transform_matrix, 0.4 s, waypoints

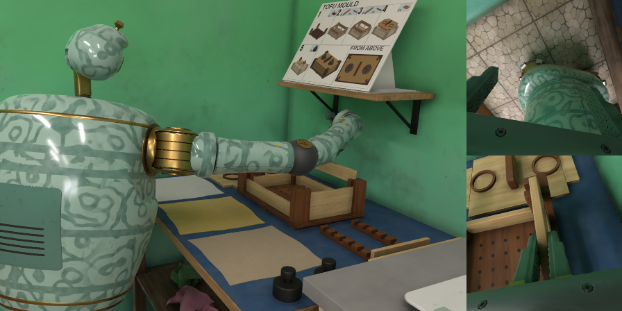R 655 -528 951, 57 48 -67, 64 -77 0, 11. L 325 165 638, 0 0 -100, 0 -100 0, 110. Base. Camera -833 -596 1307, 95 22 -23, 23 -97 2
right matrix: 0.512 0.642 0.571 0.655 0.427 -0.767 0.479 -0.528 0.745 -0.001 -0.667 0.951; gripper: 0.011
left matrix: 1.000 0.000 -0.001 0.325 0.000 -1.000 0.001 0.165 -0.001 -0.001 -1.000 0.638; gripper: 0.110
base: 0.000 0.000 0.000

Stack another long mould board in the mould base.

right matrix: 0.509 0.642 0.573 0.655 0.423 -0.766 0.483 -0.528 0.750 -0.003 -0.662 0.926; gripper: 0.000
